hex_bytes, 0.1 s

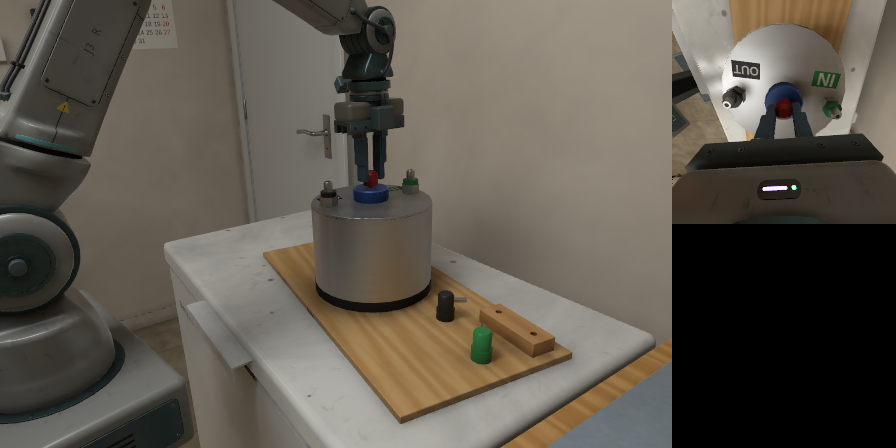R 51 191 804, 1 100 0, 84 0 55, 23. Camera 416, -1 33 94, 100 4 0

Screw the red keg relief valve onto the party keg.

8008008008028008EAFFF
